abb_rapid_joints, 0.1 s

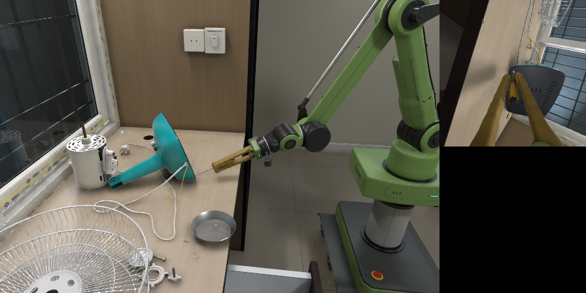R joints 68 29 147 -10 21 78, 342 -775 49, 29 -89 -36, 48 -19 85, 8. Torso joints 14. Camera 1252 -644 606, -88 -12 -46, -13 99 0
MoveAbsJ [67.7,28.7,146.7,-9.9,21.2,77.8], vmax, fine, tool0;
g_MoveTo 7.7;
Set_torso [14.4];

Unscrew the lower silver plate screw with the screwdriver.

MoveAbsJ [67.8,28.7,146.6,-9.3,21.0,101.6], vmax, fine, tool0;
g_MoveTo 0.0;
